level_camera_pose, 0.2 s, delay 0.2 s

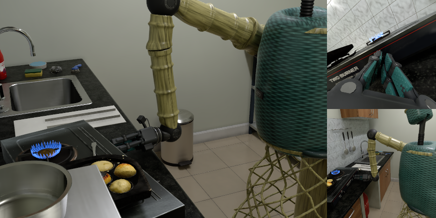R -176 675 1278, -84 -1 -55, -39 71 59, 11. Base. Camera 740, -1 39 92, 100 1 0
R456669570416499445461571559011 B500500500

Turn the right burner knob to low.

R456669569416500445453550573008
